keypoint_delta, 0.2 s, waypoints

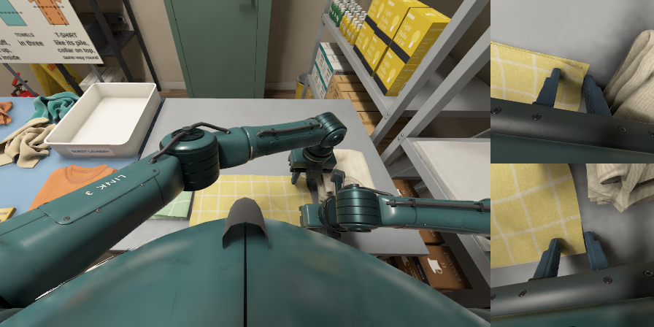R 177 511 203, -5 95 29, 100 5 2, 36. L 171 513 328, -5 100 1, 100 5 0, 35. Base. Head 0 53. Camera 1346, 0 79 61, 100 0 0

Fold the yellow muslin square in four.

R499504500501499500492501500 L500501500497500500506500500 B500500500
